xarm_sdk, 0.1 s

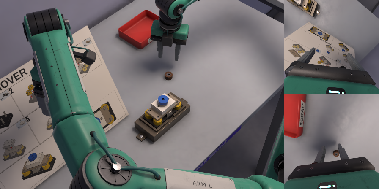R 545 -242 51, 0 0 -100, -98 -19 0, 42. L 661 181 251, 0 0 -100, 0 100 0, 110. Camera 172 745 1073, 28 -59 -76, -91 -42 -1
right.set_servo_cartesian([544.8, -241.8, 50.8, -179.9, 0.2, -79.3])
right.set_gripper_position(328)
left.set_servo_cartesian([661.0, 180.7, 251.0, 180.0, -0.1, 180.0])
left.set_gripper_position(850)

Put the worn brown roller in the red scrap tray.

right.set_servo_cartesian([542.4, -235.1, 49.3, -179.5, 0.4, -78.8])
left.set_servo_cartesian([660.9, 180.6, 251.1, 180.0, -0.1, 180.0])
